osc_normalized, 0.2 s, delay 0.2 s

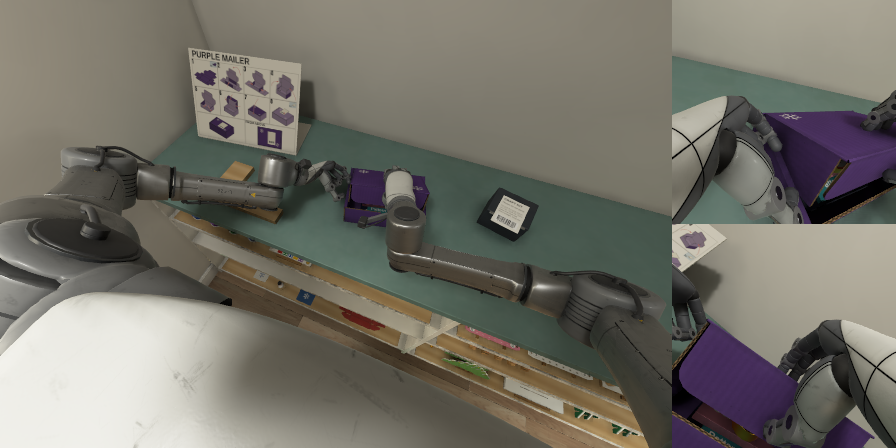R 613 84 131, 50 15 -86, 82 25 52, 49, tips 13 14 134, 25 80 135, 6 80 135, -11 77 131. L 604 204 87, 1 -79 -61, -99 -9 10, 30, tips 15 -19 122, 16 -83 124, 7 -47 80, -11 -43 71. Base. Head 24 57. Camera 116 29 701, 49 21 -84, 40 -92 0

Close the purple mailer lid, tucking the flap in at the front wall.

[-0.013, -0.002, -0.039, 0.011, -0.075, 0.000, 0.34, 0.000, 0.000, 0.000, 0.000, 0.000, 0.000, 0.000, 0.000, 0.000, 0.000, 0.000, 0.000, 0.000, 0.000, 0.000, 0.000, 0.000, 0.000, 0.35, 0.000, 0.000, 0.000, 0.000, 0.000, 0.000, 0.000, 0.000, 0.000, 0.000, 0.000, 0.000, 0.000, 0.000, 0.000, 0.000, 0.000]
